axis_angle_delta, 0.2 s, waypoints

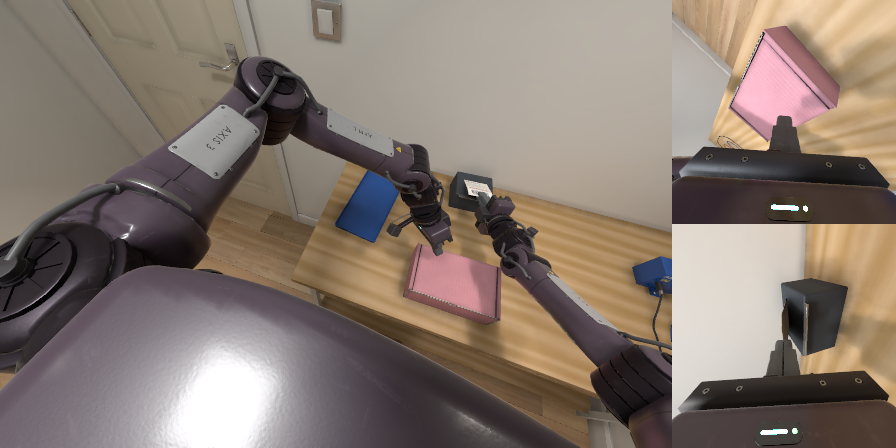R 759 -148 119, 88 38 -30, -30 -5 -95, 0. L 502 -74 138, -5 -51 -86, 70 60 -39, 0. Head 27 58. Camera 119 30 748, 46 24 -85, 46 -89 0

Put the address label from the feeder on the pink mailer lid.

right position: -5.2 -0.2 4.9; rotation: 0.26 -0.91 -0.33 4.9; gripper: 0.0
left position: 0.0 0.1 0.1; rotation: -0.37 -0.31 0.88 0.9; gripper: 0.0
head: -0.2 0.0
